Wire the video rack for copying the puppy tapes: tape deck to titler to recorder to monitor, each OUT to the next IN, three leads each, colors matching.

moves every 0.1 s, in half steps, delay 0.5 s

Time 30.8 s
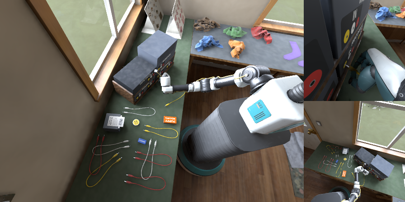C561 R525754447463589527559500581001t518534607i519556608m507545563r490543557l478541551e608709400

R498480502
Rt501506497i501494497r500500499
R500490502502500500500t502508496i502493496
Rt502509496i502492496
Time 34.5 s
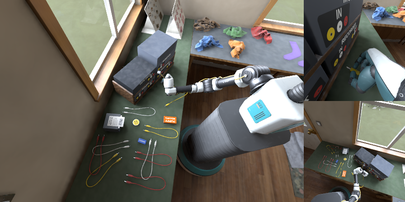C561 R532753443463589527560500580002t519534607i519556608m507545563r490543556l478541551e614712400

R531518508503498505500
R531520508503498505500
R531520508503500505500
R529518508
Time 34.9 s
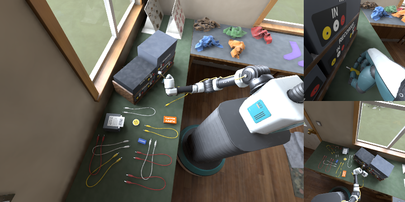C561 R533753442464589528561500580002t519534607i519556608m507545563r490543556l478541551e615712400

R520518505502500502500
R510520501
R502518498
R501512496
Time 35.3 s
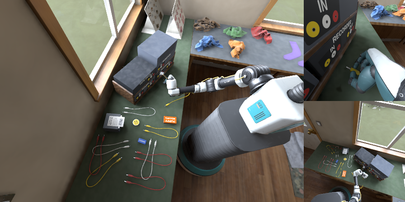C561 R538757444461588529560500580002t519534607i519556608m507545563r490543556l478541551e622713403

R501504496
R500500498
hold
hold
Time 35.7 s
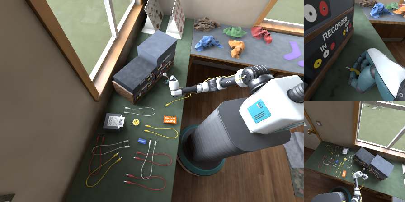C561 R541761445460587530560500580002t519534607i519556608m507545563r490543556l478541551e625713403

Rt500504498i501496498
Rt500501499i500499499
Rt500499500i500501500
Rt500496501i499503500
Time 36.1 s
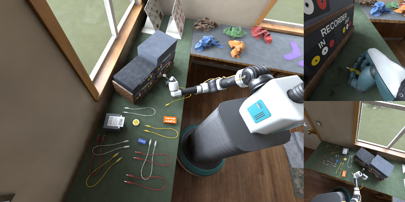C561 R541763445460587530560500580002t519534607i519556608m507545563r490543556l478541551e625713402

Rt500494501i499505500
Rt499495500i499509500m500499505r500498503l500500503
Rt499498499m500500506r500497504l500499503
Rm500500506r500498507l501498506
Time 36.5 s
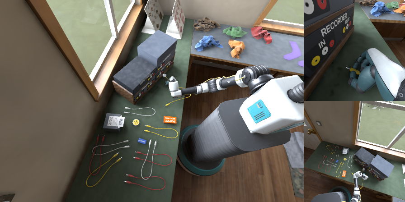C561 R541763445460587530560500580002t519534607i519556608m507545563r490543556l478541551e624713402

Ri500501500m500500506
Rm500499505r500500504l500500503
Rr500500502l500500502
R500494498r500500502l500500502
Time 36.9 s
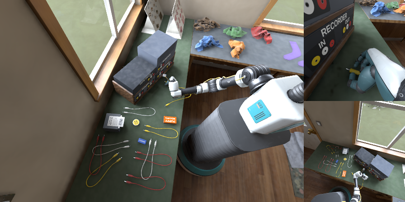C561 R541763445460587530560500580010t519528607i518562608m507544564r490543557l478541552e624713402

R500490498m500500501
R500478498r500500501
R502462498
R502436498
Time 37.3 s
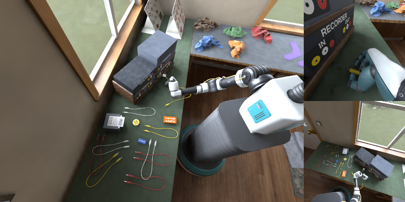C561 R541763445460587530560500580012t518528606i517566608m507544572r490540564l479540557e624713402

R505416497
R516412486504500503500
R532424474507500505500
R550448462
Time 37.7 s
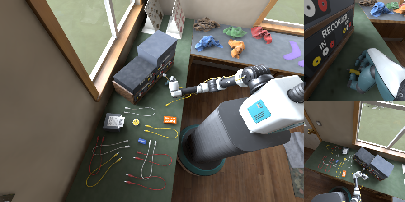C561 R541762445460587530560500580011t518528606i517566608m507543574r490540566l479539559e625713403

R554470461504500503500
R538508471498500500500
R518538484494500497500
R505546495495500495500
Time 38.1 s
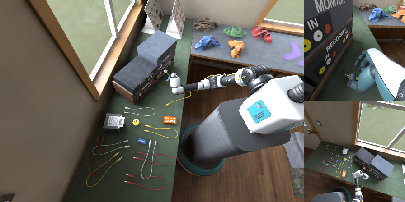C561 R542748444460586530560500580012t518528606i517566608m507543574r490540566l479539559e626710409

R500536498
R500518498
hold
hold
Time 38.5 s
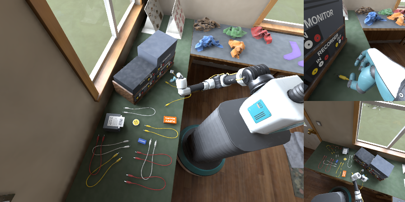C561 R551742438458585532560499580012t518528606i517566608m507543574r490540566l479539559e635710410

hold
hold
R472514514500494500500
R450532529500488500500
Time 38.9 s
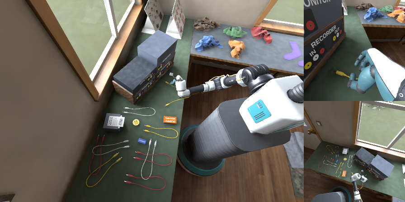C561 R552750438460586530560500580012t518528606i517566608m507543574r490540566l479539559e635712407

R447546531500484500500
R465548521500484500500
R483544508500488500500
R494534501500494500500
